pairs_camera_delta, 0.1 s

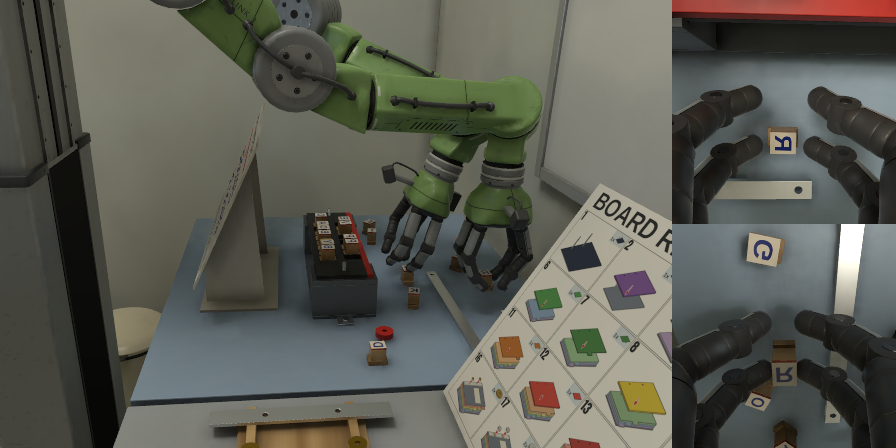R 234 81 860, -2 93 36, -99 2 -11, 13, tips 18 -15 146, 18 15 147, -18 15 147, -18 -15 147. L 107 53 946, -39 87 29, -10 -36 93, 28, tips 19 22 146, 18 -22 147, -18 -22 147, -18 22 146. Base. Camera 434, 2 -93 -36

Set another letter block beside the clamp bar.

R: position x=-1 y=+13 z=+6 rotation rx=-0.2 ry=+0.0 rz=+0.0 grip=+1 thumb thumb_x=+0 thumb_y=+0 thumb_z=+0 index index_x=+0 index_y=+0 index_z=+0 middle middle_x=+0 middle_y=-4 middle_z=-1 ring ring_x=+0 ring_y=+4 ring_z=-1 | L: position x=+1 y=+13 z=+5 grip=-1 thumb thumb_x=+0 thumb_y=+0 thumb_z=+0 index index_x=+0 index_y=+0 index_z=-1 middle middle_x=+0 middle_y=+0 middle_z=+0 ring ring_x=+0 ring_y=-1 ring_z=+0
